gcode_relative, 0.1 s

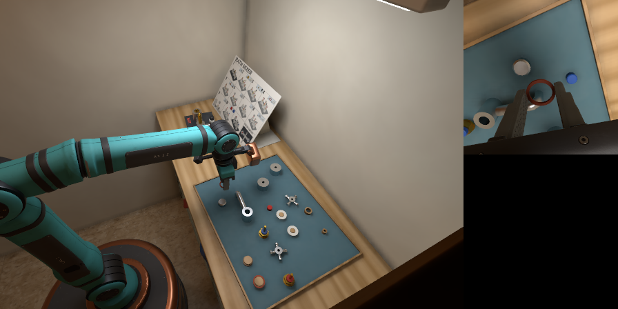R 564 -140 98, 0 -1 -100, 43 90 -1, 35. Camera 214 -563 825, 46 51 -73, 74 -67 0

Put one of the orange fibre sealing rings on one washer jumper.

G91 G1 X9.4 Y20.9 Z3.3 A0.0 B0.0 C0.0 S24.5
